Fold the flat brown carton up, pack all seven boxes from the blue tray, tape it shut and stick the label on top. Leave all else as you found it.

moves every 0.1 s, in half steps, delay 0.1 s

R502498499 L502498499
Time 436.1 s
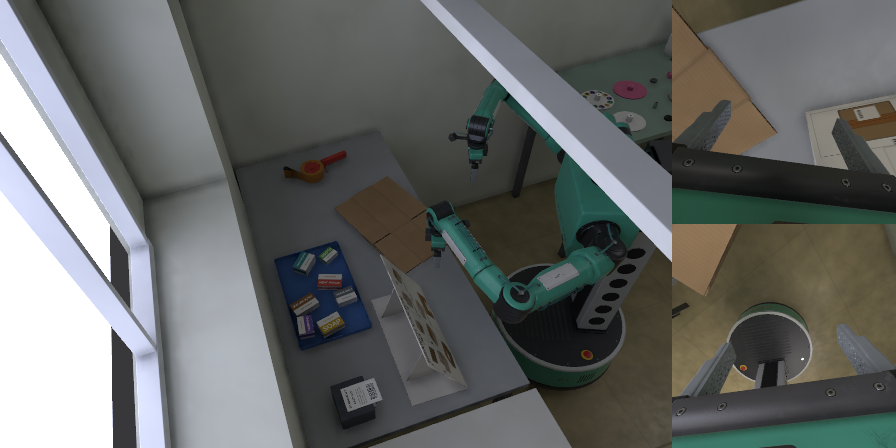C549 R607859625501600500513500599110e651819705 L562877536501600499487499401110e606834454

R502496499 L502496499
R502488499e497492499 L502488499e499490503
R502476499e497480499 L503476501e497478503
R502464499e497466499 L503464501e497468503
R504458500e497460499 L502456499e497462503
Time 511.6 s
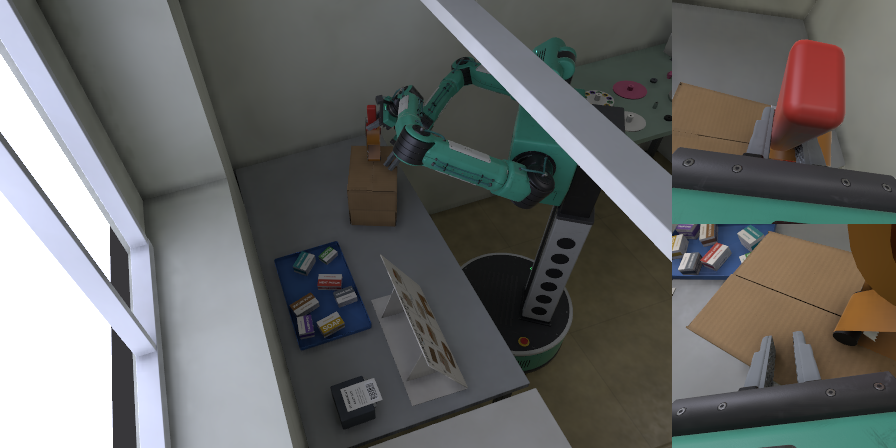C549 R523858634434564460447500585020e614815730 L507811637431566529508468594022e538751530

L487522373526500496500e503540343
L488526375524500497500e513554341
L490526375524500497500e527560344
L491526376523498497500e540562350
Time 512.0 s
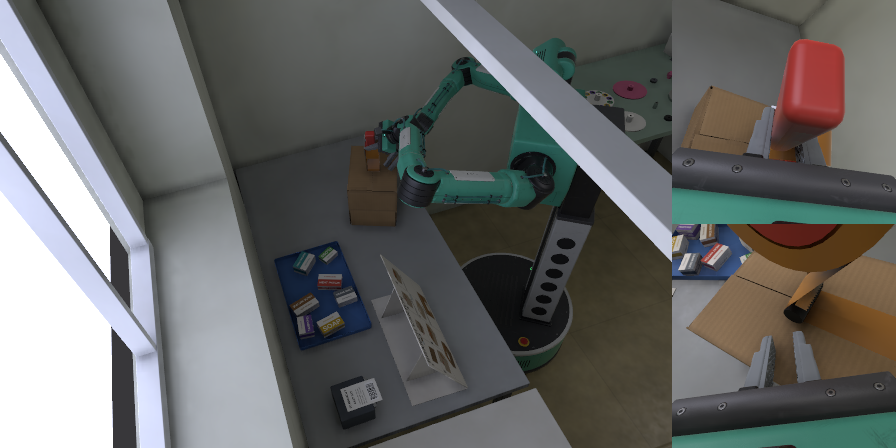C549 R523858634434564460447500585020e614815730 L504814612433559544508447584022e540761497

R501530502505502491500 L491528376523498497500e555566355
L490530381521498498500e567568363
L490534385521500498500e578568378
L489536394518500497500
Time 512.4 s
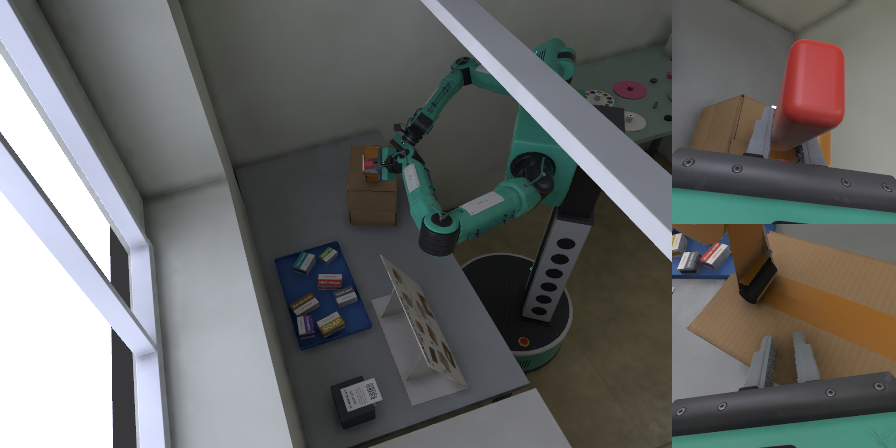C549 R523858633435565460448499585020e613815730 L502819588433550555506430571022e554776467

L491536404518500497500
R500530504 L491536415516500498500
L494536433513498499500
L495538450510498498500
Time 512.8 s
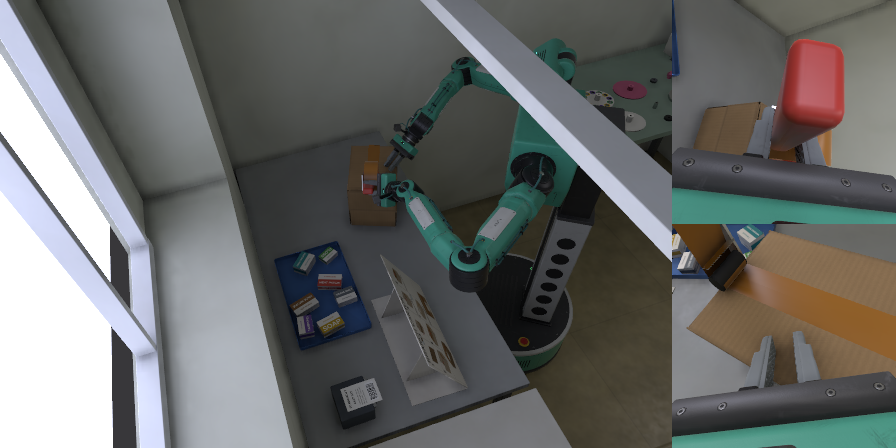C549 R523858633435565460448499585020e613815730 L501825570435540564505418557022e570787450

L496542469506500500500
L497534488511500500500
L503532501513500499500
L502532506510500498500
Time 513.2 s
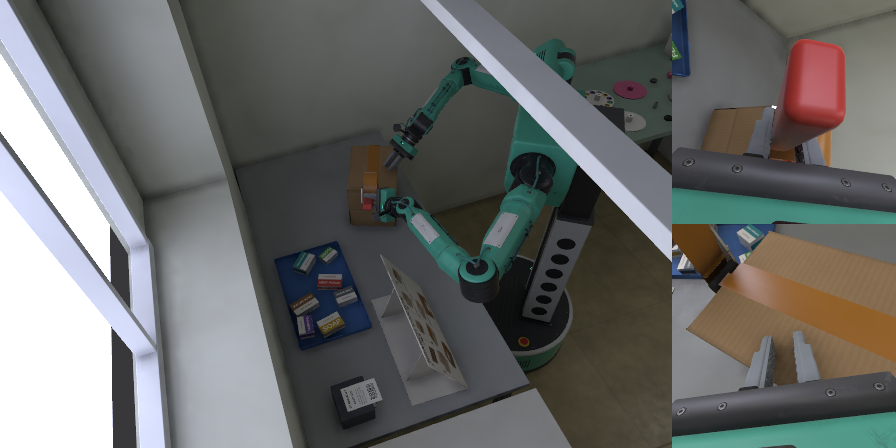C549 R523858633435565460448499585020e613815730 L500833566434538565504415553022e574792447

L504532509508500499500
L502530510510500498500
L503530512
L501528513
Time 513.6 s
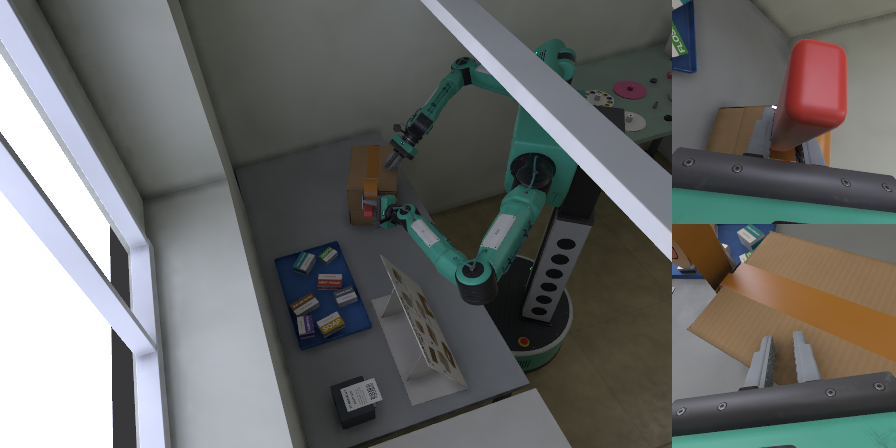C549 R523858633435565460448499585020e613815730 L500841566435537566504415552022e572795448

L503516512
hold
hold
hold
L504468531490500502500
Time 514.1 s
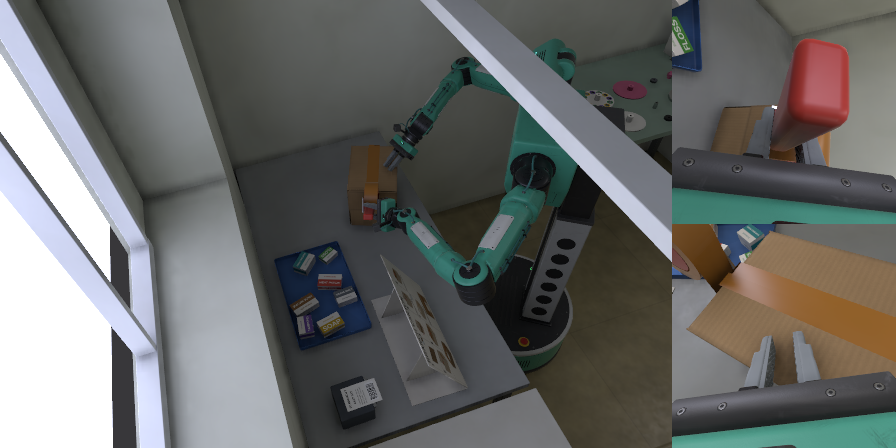C549 R523858633435565460448499585020e613815730 L500844566435537566504415552022e572796449

L506446552471498503500
L504438569458500504500
L503448572460502501500e422444575
Re494502496 L503464550474502500500
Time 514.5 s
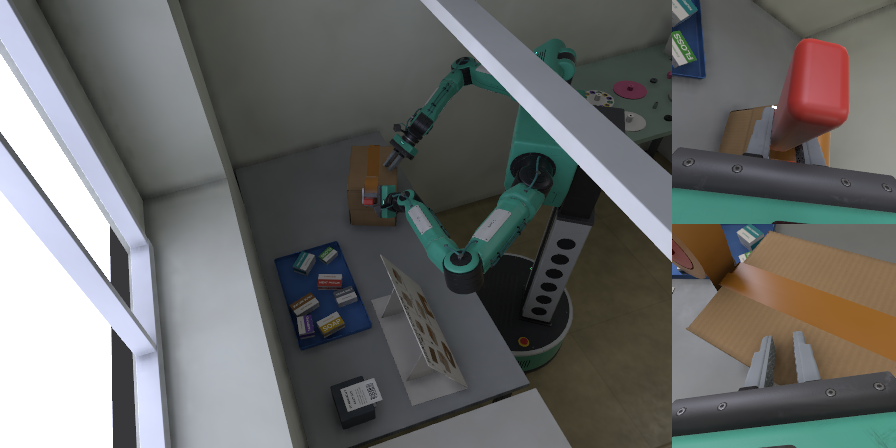C549 R523858633435565460448499585020e613815730 L501836576433551554506432573022e558785460

hold
L503494507
hold
R502526506 L502494504
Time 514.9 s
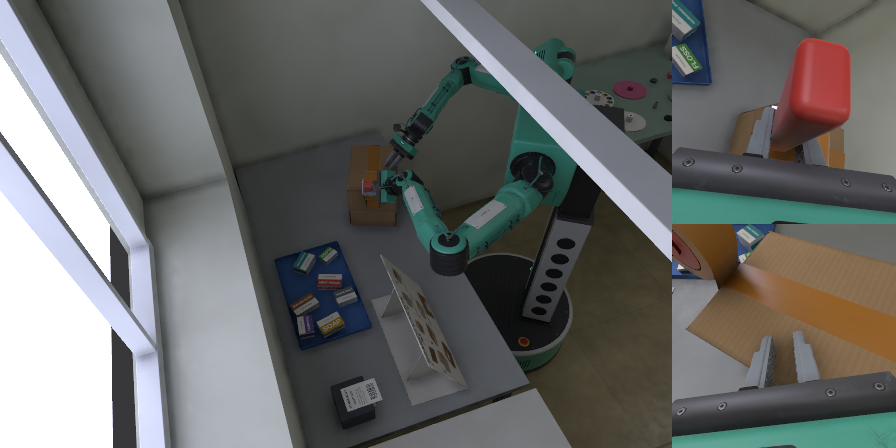C549 R523858633435565460448499585020e613814730 L501833579433556549506439579022e556782463

R507498517 L501478482
R512464530502502495526 L501462454
R522440549 L507462428507496497500
R536436567502500499537e557444546 L520474416510490494500
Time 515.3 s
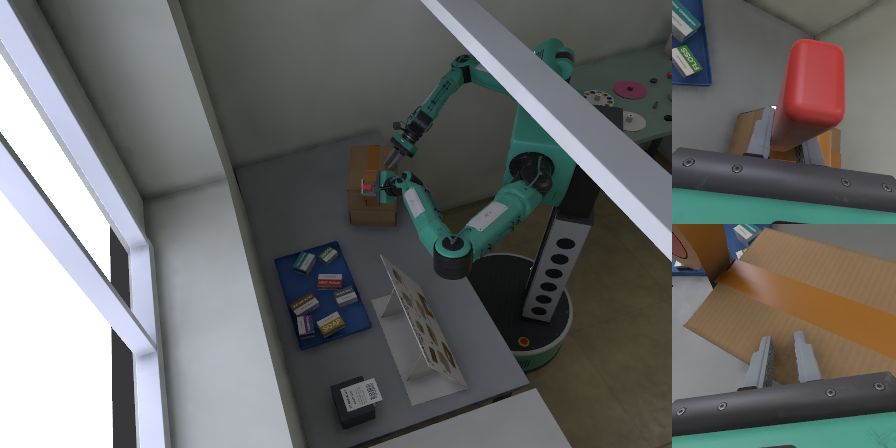C549 R524854637436566461448500586043e617810734 L500829574434556550506438578022e564783455

R542448587e577448551 L536502408522480485500
R539458592e583460546 L548528401533470474500
R526476565e560478530 L559546394540464466500
R512490523e522492511 L566548396542464466500
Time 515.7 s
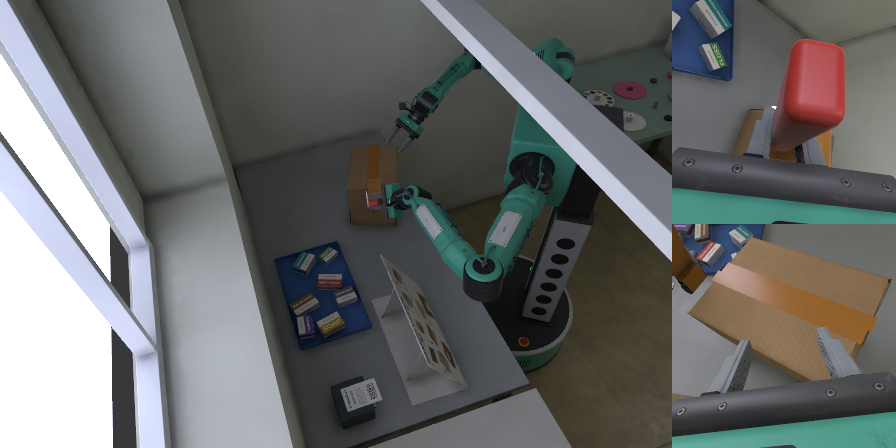C549 R532843654436567462449500586070e633801742 L508831554434557549485426566022e586791440

Re497498499 L573560403543462463500
L578568421544462460500
L585580448545462458500
L587590475545462458500
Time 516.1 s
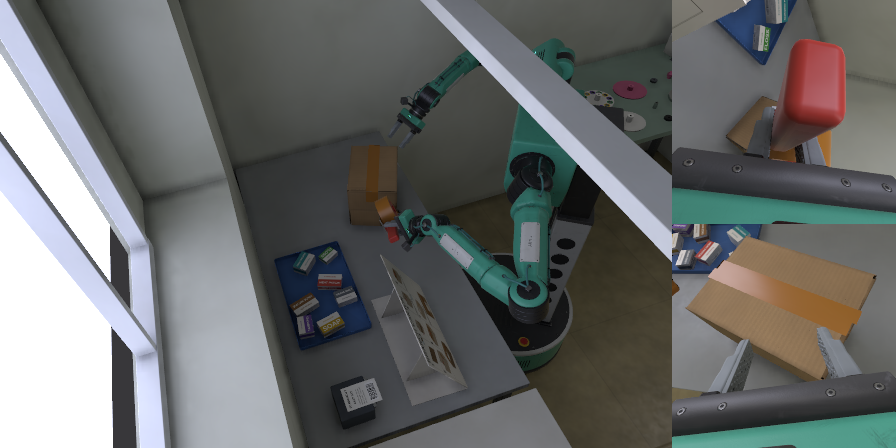C549 R532843655436567462448500586070e633801742 L522845534437560549449420532022e614800432

L587598501543462457500e536506498
L586604515546460453500e504492500
L581602525545460451500e477490501
R503500501e499500498 L579600529543464452500e452494504
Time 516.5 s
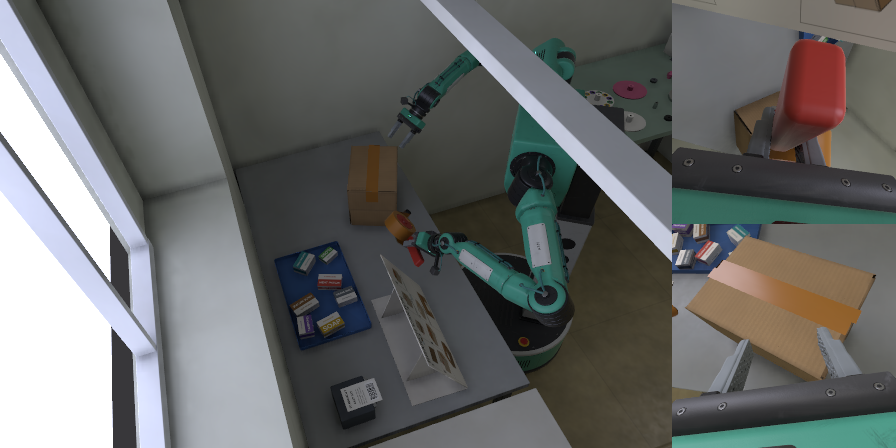C549 R532843655436567462448500586070e633800742 L540866534442564550422438490022e618800432

Re500502500 L568588529537468457500e438494508
L557574524532472461500e422486515
L548560522528474467500
L550566523525474466500
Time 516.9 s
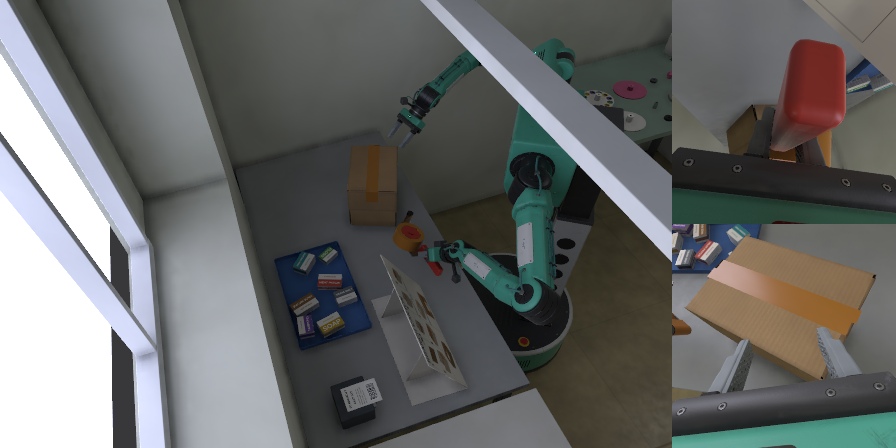C549 R532843655436567462448500586070e633800742 L553883539450568553414469460022e603797434

L549572525526474463500
Re499500498 L546574522525476466500e402524540
L532566515517484478500e437534532
L514552507508492493500e465538521
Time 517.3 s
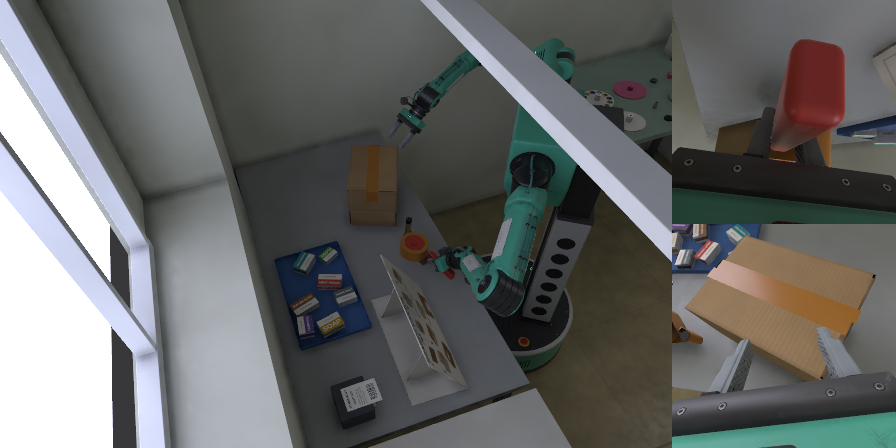C549 R532843655436567462448500586070e633800742 L562899544457571556419498442022e583801442

L504546500e472534520
L502542499501500502528e478530515
L500520500e493516505
Le499508503
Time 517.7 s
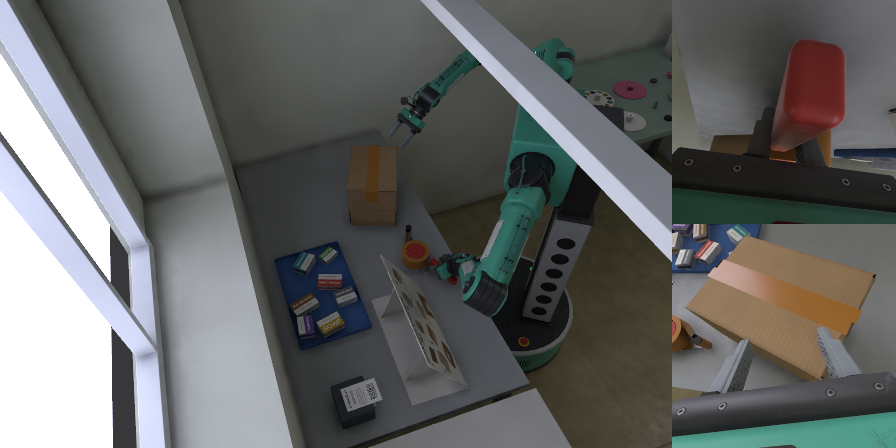C549 R533843655436567462448500586070e633800742 L563908544458571556420500440034e579806445

hold
hold
hold
hold
hold
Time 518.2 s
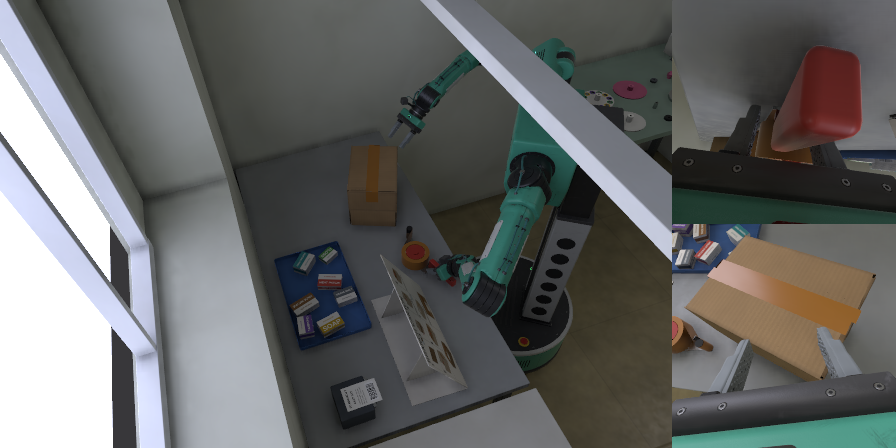C549 R533843655436567462448500586070e633800742 L563909544457571557420500440050e579806445

R503498501 L501500497
R503500503 L498502496
hold
hold
hold
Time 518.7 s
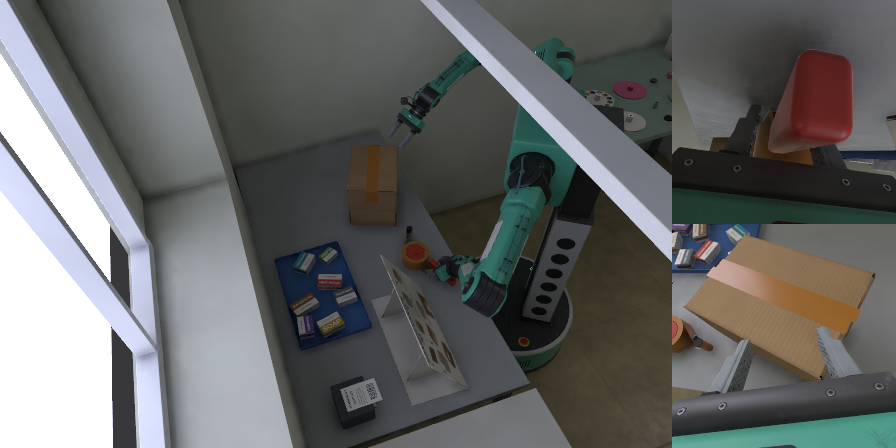C549 R533843656436567462448500586070e633800743 L562909544457571557420500440050e580806445

R474488457490474502500 L504450500e539478478
R445476412481448506500e428508467 L504402500500498500514e571452458
R430466390475438512500e408538449 L496392502
R435466393473440513500e412584437 L480412508
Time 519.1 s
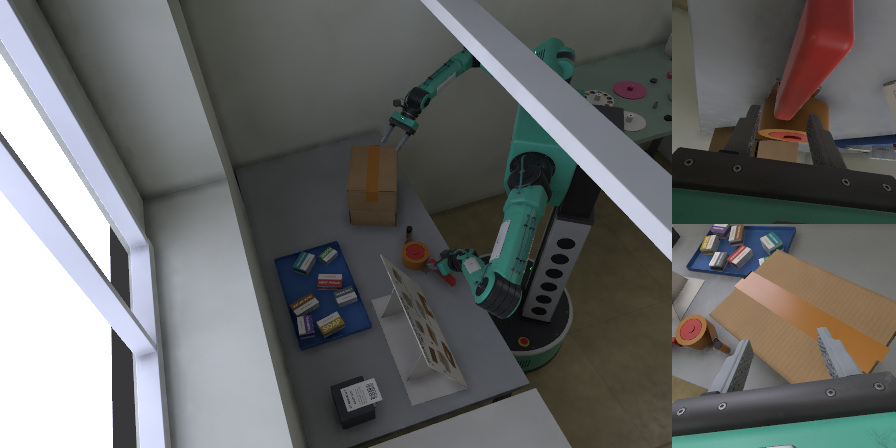C549 R523840642448559438426505567070e621803737 L562894544457571556421500439064e590799439

R434466395470440516500e408610417 L461434516
R433464393467438520500e400612392 L444450521
R430462392464440523500e398596371 L432466523
R433460393462442524500e397572352 L428480525502500499500
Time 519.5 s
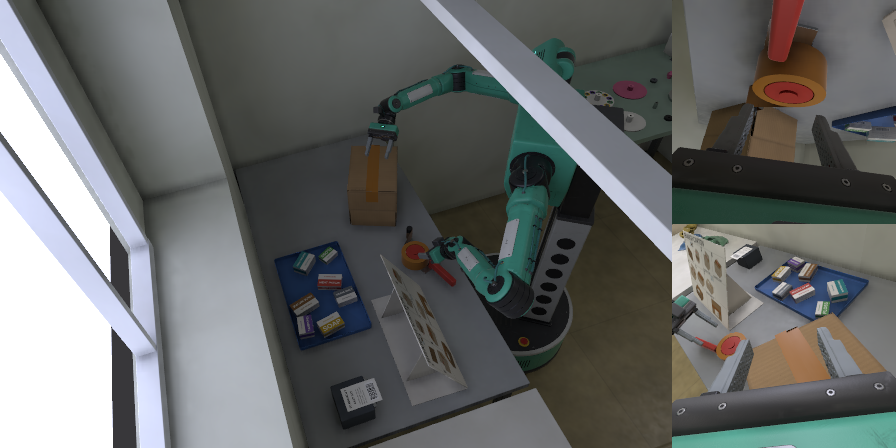C549 R508833621475537411405505529070e601823717 L552884548457571556420500440064e592797438

R453470422471460518500 L447488517
R481484464 L478494509
R501494497497498503500
hold
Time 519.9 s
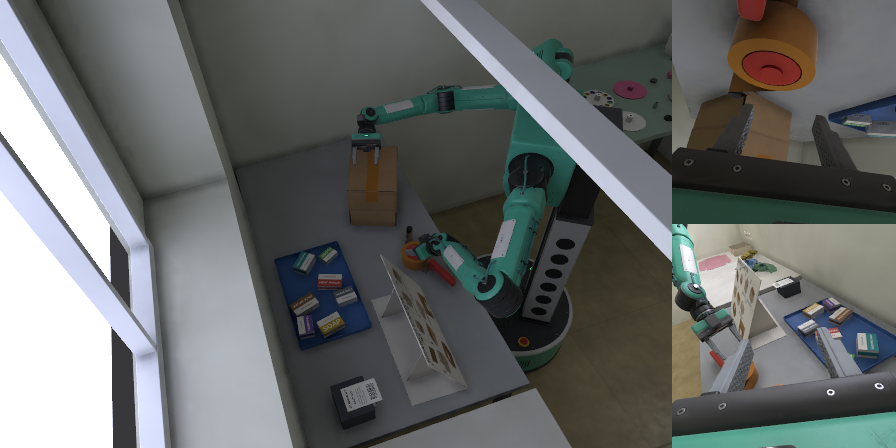C549 R501830610489524404401500511070e591829702 L544883550458571557420501440064e588798440

L503498501
hold
R500500500
B500499500
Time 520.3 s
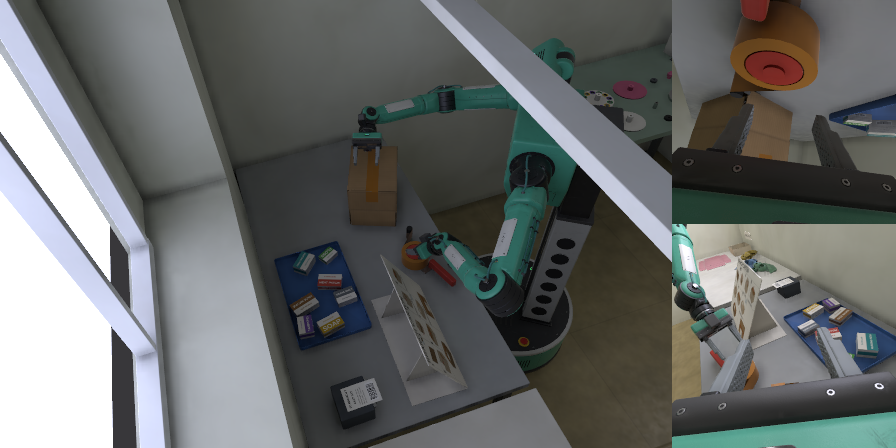C549 R501830610489524404401500511070e591829701 L544883550457571556420500439064e588798440

B501491500
B502477500
B503462500
B504451500
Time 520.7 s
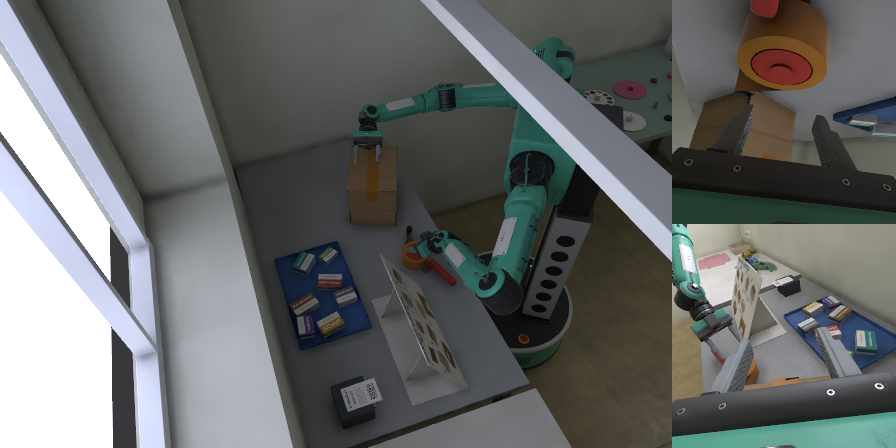C549 R503830617489524404401500511070e594829710 L546883557458570557420501440064e589798448

B505443499
B505438499
B505437500
B505441500
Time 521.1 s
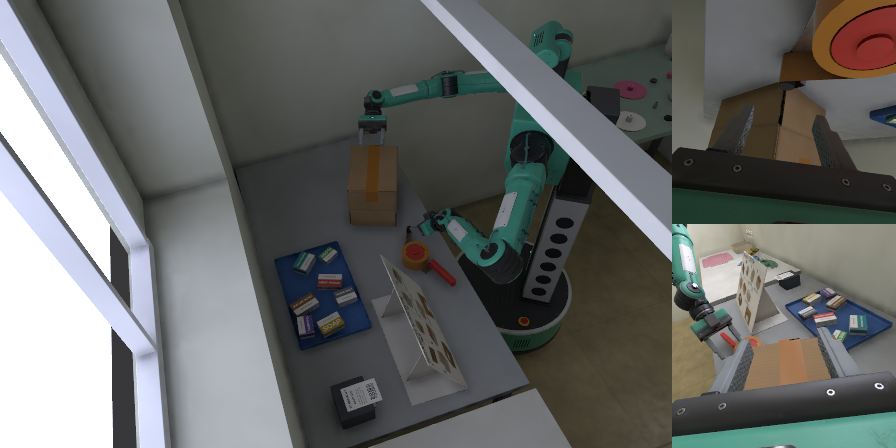C549 R510830643489524404401500512070e600829734 L552883583458571556420500440064e595798472

B504447500
B503457499
B502470500
B502485500
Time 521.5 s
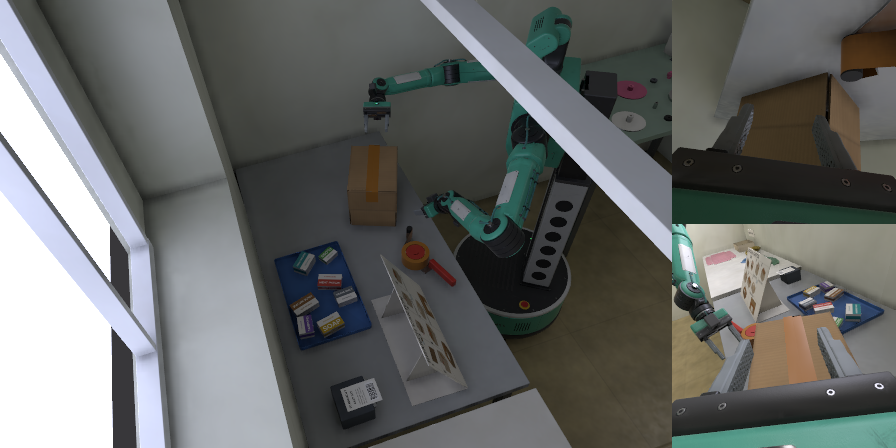C549 R515830662489524403401500512070e604829752 L557882601457571556420500440064e600798490

hold
hold
hold
hold
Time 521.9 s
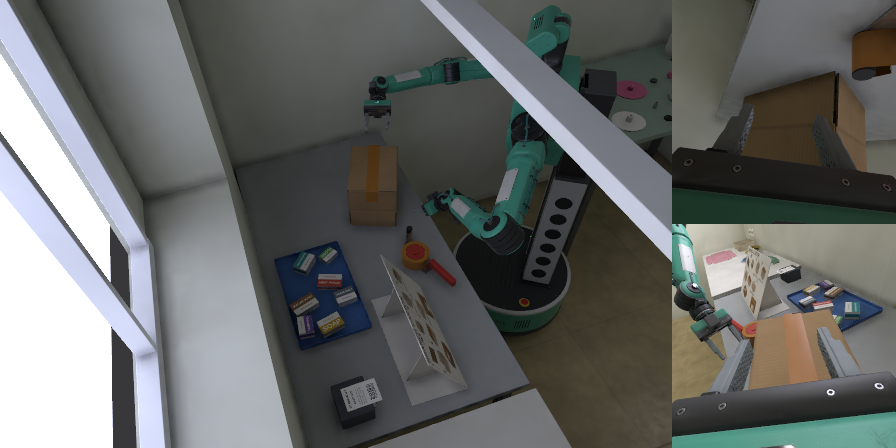C549 R514830661489524404401500512070e604829753 L557883601458571557420501440064e600798491

hold
hold
hold
hold
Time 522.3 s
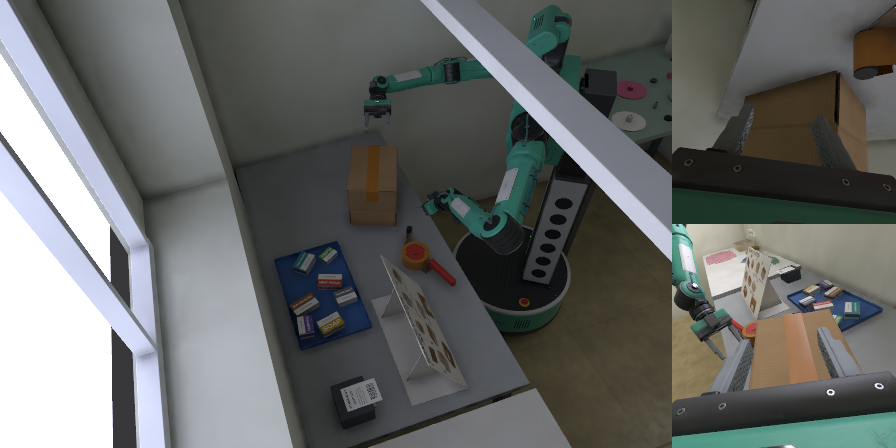C549 R514830662489524404401500512070e604829753 L557883601458571557420500440064e600798491

R503492512 L494472496484502498500
R502488525 L489448494468504496500
R503484533 L489434494458506493500
R501494534 L485434491458510487500
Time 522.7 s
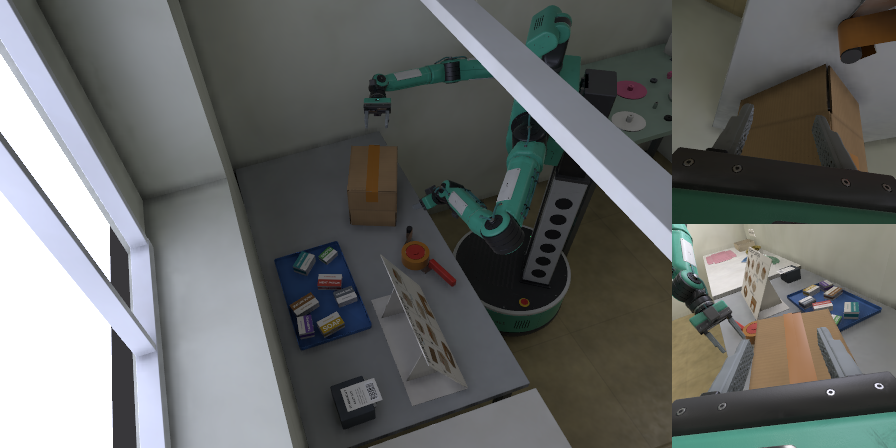C549 R514828666489524404401500512070e605828755 L555874600461581543419491442064e599796492

R500506532 L478428487461516479500
R500520532 L468424485466522470500
R499536530 L456424488479530463500
R501554530e508520499 L444428490496536458500
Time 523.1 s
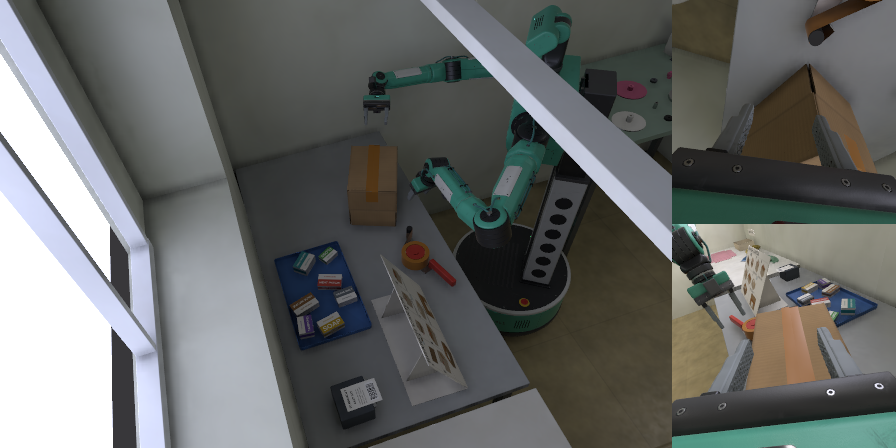C549 R514832672489524404401500512070e607830756 L548859597483595527409496458064e591793496

R500566526e509524496 L427440491518538460500
R500572522e510528492 L417456493536538466500e466490522
R500574517e509532485 L408482492551534477500e466502522
R502574514e506530483 L405508493560530489500e464516523
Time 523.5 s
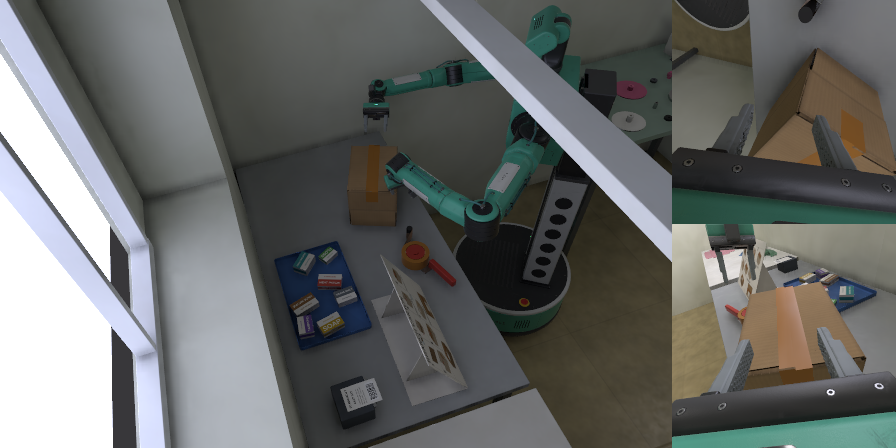C549 R514847677489524404401500512070e609836755 L531851595516587547404525486064e585791500

R501578513e504530479 L407536495567522501500e465532525
R501578508e501528476 L417554497567516512506
R501576508e501528471 L432572497568508518500
R502574506e499524472 L444578499563502522500
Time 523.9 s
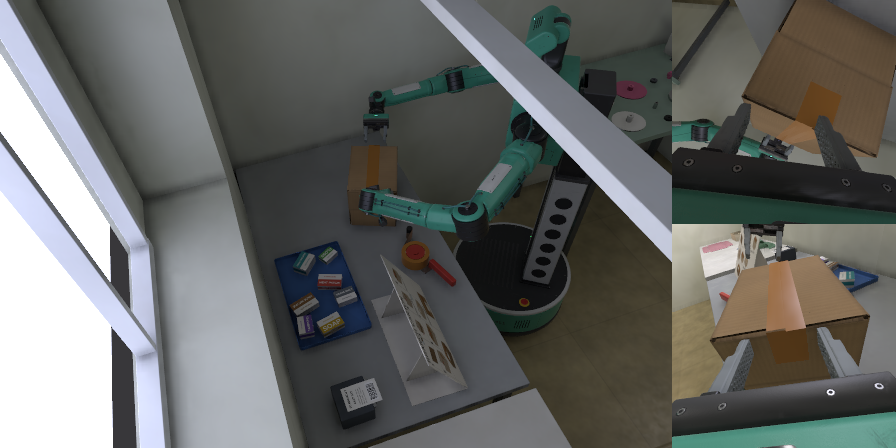C549 R514864679489524404401500512070e611842751 L513861595522556580403522511070e578799505

R502556506e497518476 L465570499548498522500
R503542503e496512480 L481554501536496520500e495578519
R502532504e494508481 L488544503529496518500e509592516
R503534503e494508481 L489544500528496515500e515600520
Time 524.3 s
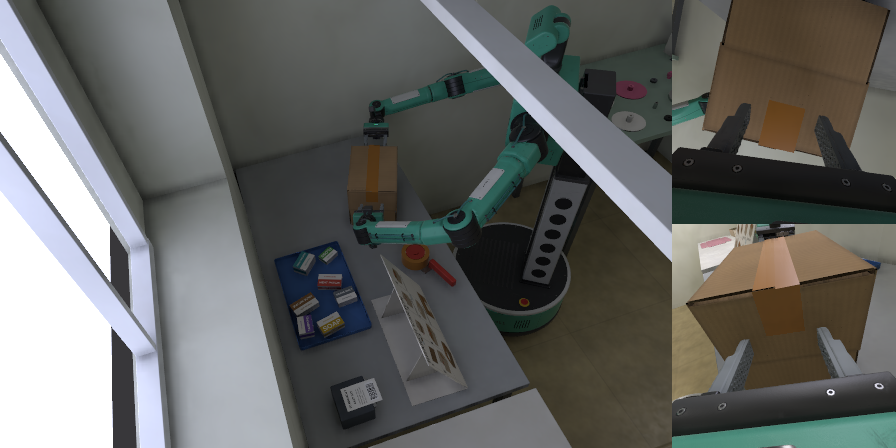C549 R514875679489524404401500512070e611845748 L507873595515532593401505514070e577815509

R501524502e495506483 L493530499520496511500e510572520
Re495500487 L498514501
R503498501
hold
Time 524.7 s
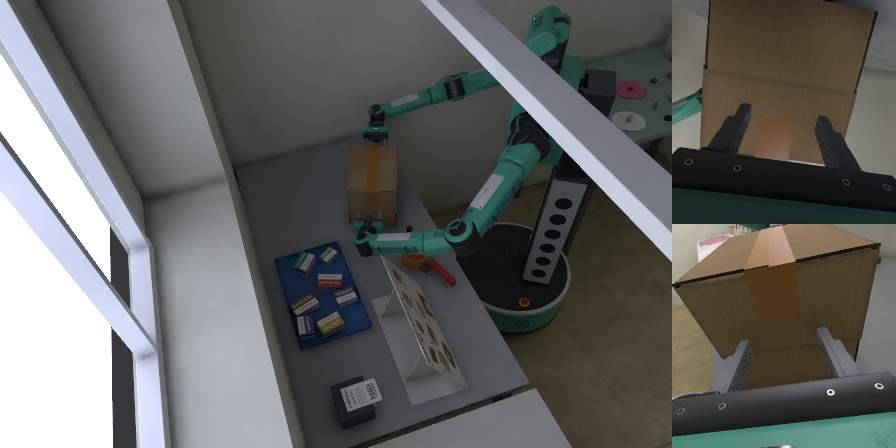C549 R513878679489524404401500512070e610846746 L505878594512524596401499512070e578823511

hold
R503498501498502501500
hold
R503498501500500500500 L503496503
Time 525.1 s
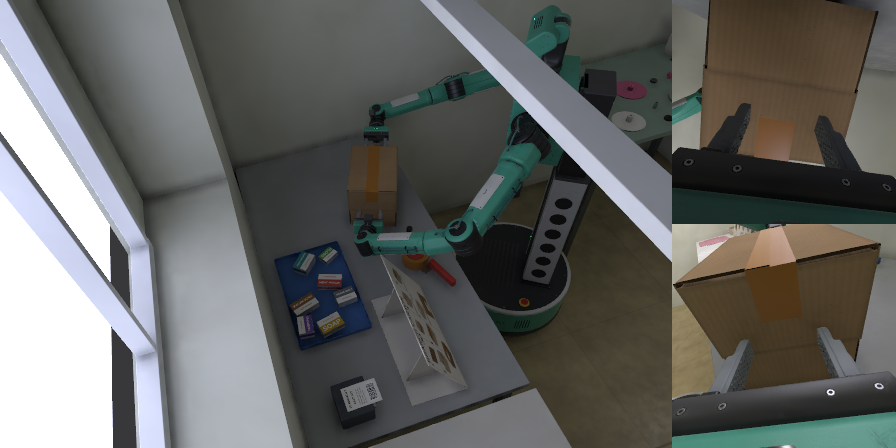C549 R514878679488524404401500512070e611847746 L505878595512525596401500512070e578823511

hold
L503496503
R504498500
hold
R503498497 L502498506
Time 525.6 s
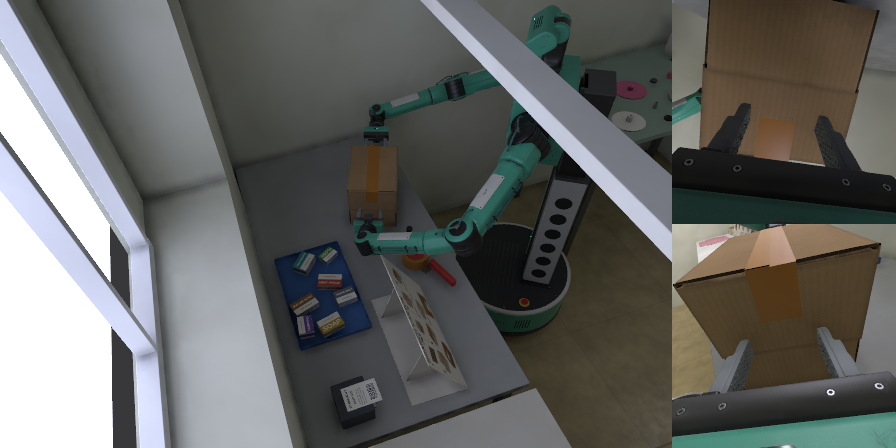C549 R514878679488524404401500512070e610846746 L506878595512525596401500512070e578823511

R500498485 L504498520e497518510
R499498470 L506500536e499526513
R498500464 L508502542e500530515
R500500468 L506500536e499526513
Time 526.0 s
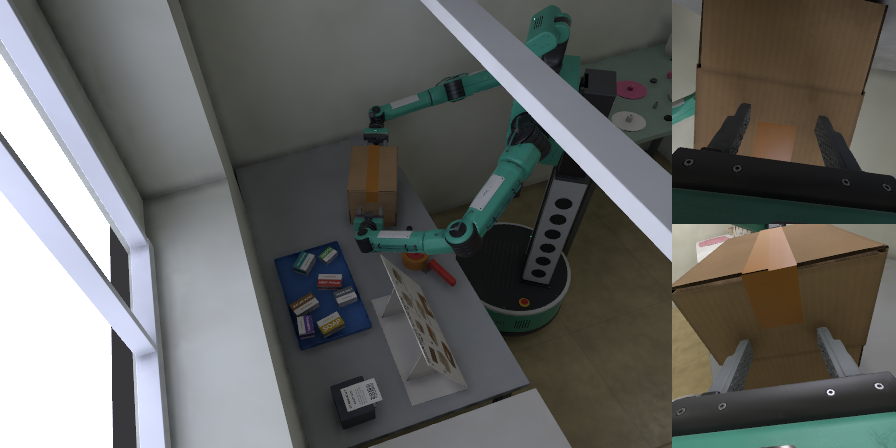C549 R513878674488524404401500512070e609847743 L506878601512525596401500512070e579827512

R501500482 L506498521
hold
R505498491
hold
L502498510
L503498512
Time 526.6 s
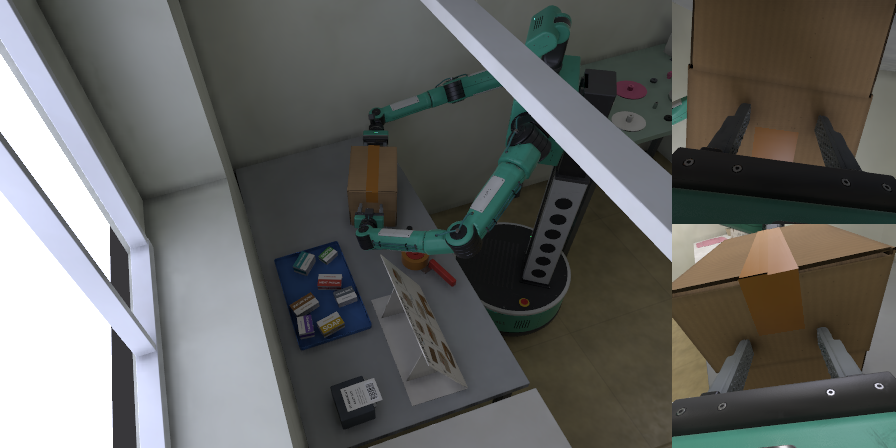C549 R512879673487524404401500513070e609847743 L507878602512525596401500512070e579828512

R504494490 L503494512e499514509
R504484490 L505484511e502512506
R506470489498498494500 L505470513501500493500e502510504
R507458491489498474500 L506458515506498472500e497516510
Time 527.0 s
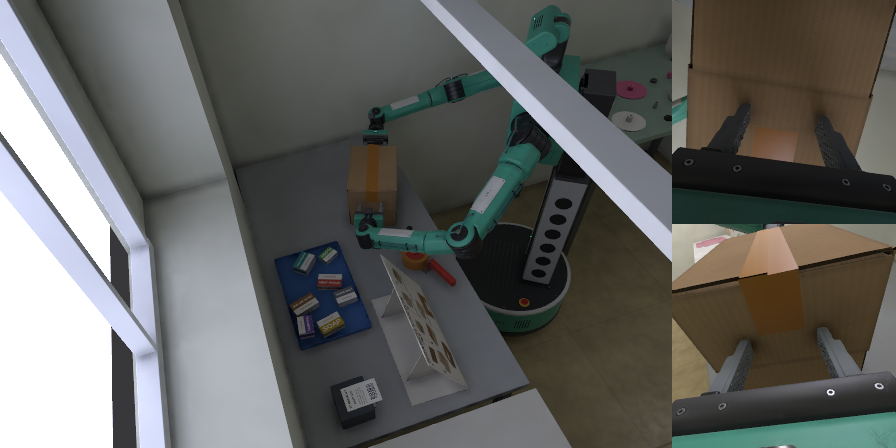C549 R512876673488524404401502513070e609846744 L506876602512525596401501512070e580829512

R505454491483500453500 L504452516510498451500e498534520
R503458490476502441500 L502458516511496437500e500544526
R503468490474504437500 L502470516512494433500e505550528
R504478490472506436500e498516473 L503482518513490430500e513556527
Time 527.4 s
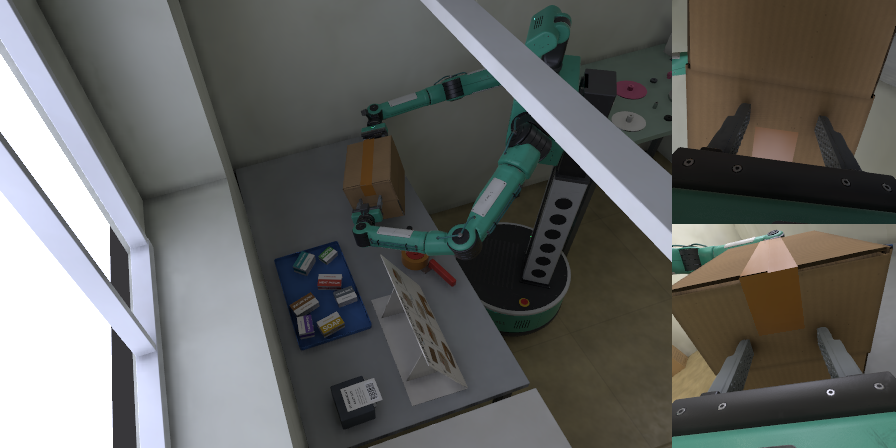C549 R512869673492512401409540513070e607845743 L506868603518512598409540511070e581836515

R505486491473510433500e507528475 L505490517515486429500e521560524
R507496491475512433500e517540478 L505498517512484428500e528560521
R505498491477512434500e519536484 L504502516507482428500e533556517
R506504493480512435500e521530494 L503508514502482430500e534550514
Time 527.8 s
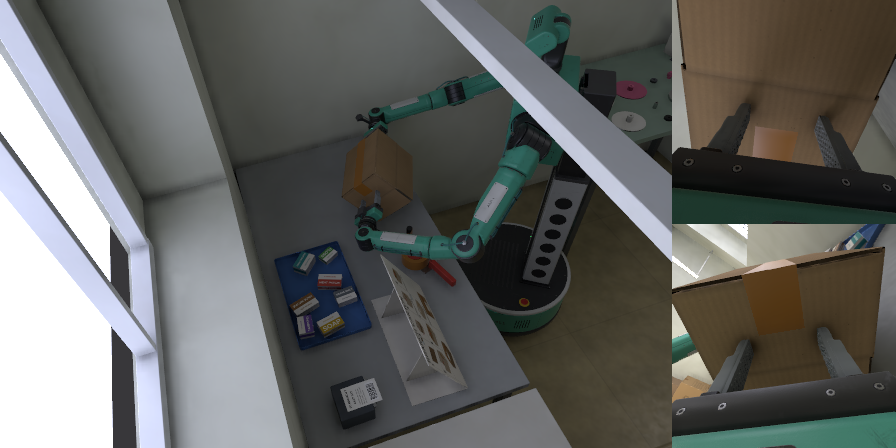C549 R512869674484500401439579509070e612852741 L507867604510498599439578508070e587847518

R506506493482514434500e525530498 L502512514500482431500e536546514
R504506494482516434500e529530503 L503512514500482431500e537542511
R504506494484516433500 L503514514496482432500e538538508
R503506492487514432500 L503514514494482431500e531524502
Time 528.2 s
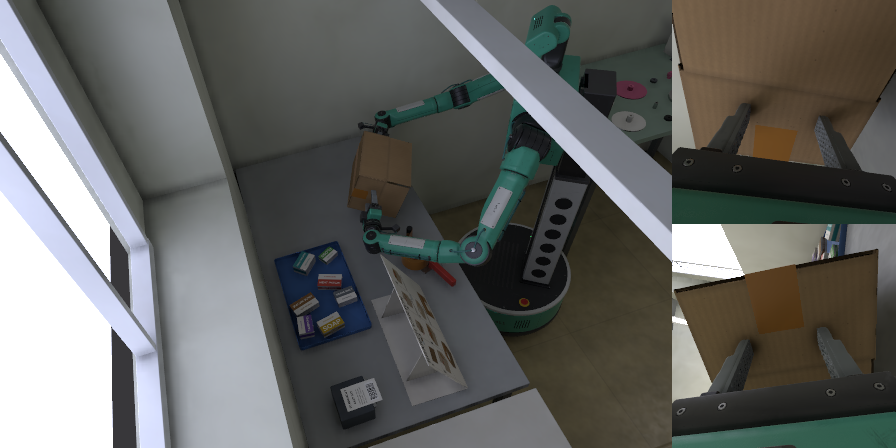C549 R512871675472499404482598504070e618857744 L506870605497497600482598503070e595855519

R505506491490510433500 L503514514492484432500e519506492
R504506490490508433500 L505514511490490433500e507496491
R504506488492506432500 L505514511487494432500
R502506488492504432500 L505514511487496432500
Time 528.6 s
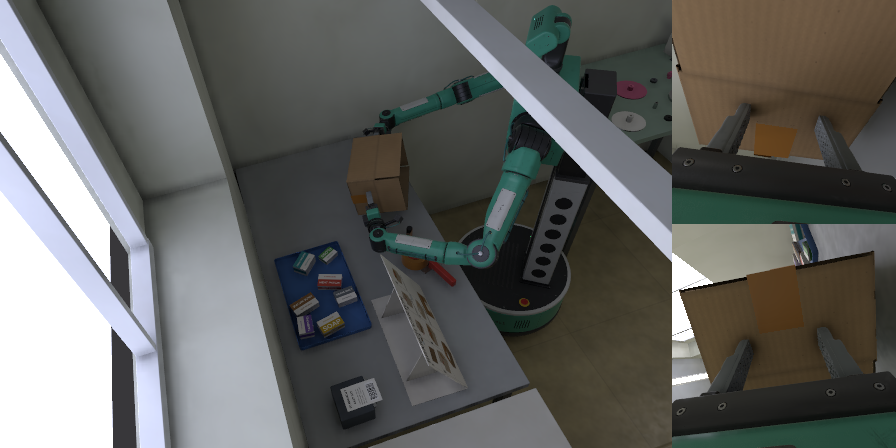C549 R513874676466509406530595498070e620853751 L506873605490506599530595497070e598855517

R502508488492504432500e483480500 L505516511487496432500
R502512488492504432500e480484493 L506518510488498434500
R502514488494502431500 L507520512489500431500
R502516488492500432500 L507524512490500433500
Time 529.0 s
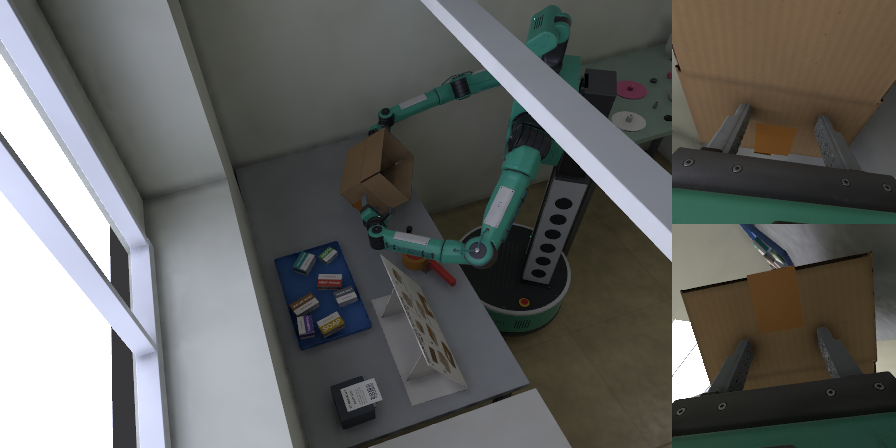C549 R513878676471519406571570492070e616848752 L506876605493517598571570493070e594847513

R502520488492500432500 L505526513490502433500
R500526489492500432500 L506530510491502430500
R500528489492502432500e465494456 L506534510491502430500
R500534489492502432500e465498445 L507540512492504432500
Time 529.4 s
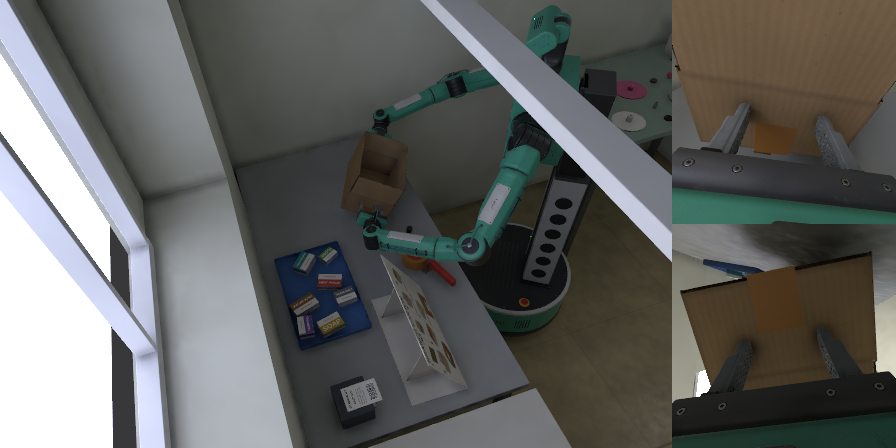C549 R513884676482525405595528489070e610844748 L506883605503524597596528490070e588844515

R500536489493502440500e466504438 L507540512493504440500
R500532489496502465500e478512446 L507534512496502465500
R502526488 L507528512
R502518488499502498500 L509520511
